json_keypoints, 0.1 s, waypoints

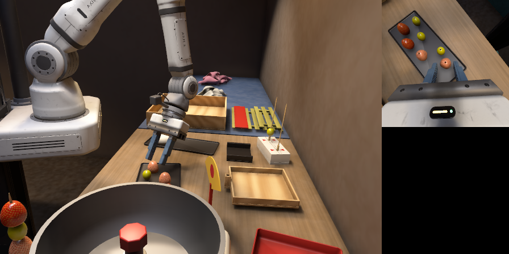R 325 -177 43, -43 -37 -82, -65 76 0, 40. Camera 222 -904 411, 25 90 -35, 97 -26 3
{"arm": {"points": [376.1, -132.9, 142.0, 344.0, -200.1, 43.3, 305.2, -154.8, 43.1]}}

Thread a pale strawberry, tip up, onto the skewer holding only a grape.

{"arm": {"points": [367.9, -138.5, 128.7, 336.4, -206.5, 30.3, 297.4, -161.5, 29.7]}}
